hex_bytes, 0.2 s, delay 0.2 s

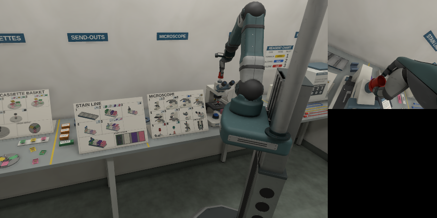R 418 408 1457, 0 100 0, 8 0 100, 17, tips 16 24 124, 15 66 125, 7 45 63. Base. Camera 796, 1 43 90, 100 -3 0

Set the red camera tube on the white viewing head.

8097FD83A7F37F37ECFC2800800800800800800800800800800800800
